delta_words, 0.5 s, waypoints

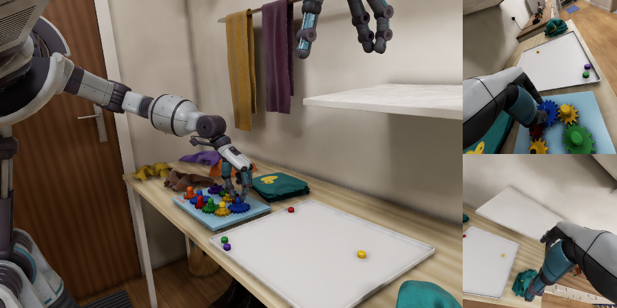R 183 -7 608, 0 100 0, 92 0 38, 119, tips 21 -14 152, 30 130 154, 6 130 155. L -13 440 1089, -4 100 -7, -83 1 56, 10, tips 22 -36 153, 23 -77 155, 9 -55 84. Camera 518, -2 26 96, 100 8 0

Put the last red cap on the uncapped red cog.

R right 0t500500500i500500500 L right 45 up 13 near 2 tipaway 1 ccw 15 open 7t500503500i499494499m500499506
